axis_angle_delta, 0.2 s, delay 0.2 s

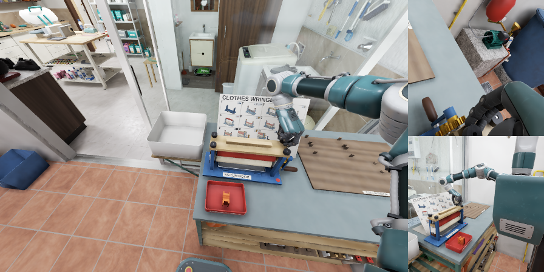R 563 -256 199, 0 0 -100, -82 -57 0, 17, tips 13 29 124, 24 60 125, 7 62 125, -10 43 56, -22 42 51. Base. Camera 136 7 624, 69 10 -72, 14 -99 0

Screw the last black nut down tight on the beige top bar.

position: 0.1 0.0 0.1; rotation: -0.02 0.00 -1.00 8.6; gripper: 0.2; thumb: 0.3 1.5 -0.4; index: -0.2 -0.5 -0.2; middle: 0.0 -0.6 -0.3; ring: 0.0 -0.1 0.0; little: 0.0 0.0 0.0
base: 0.0 0.0 0.0
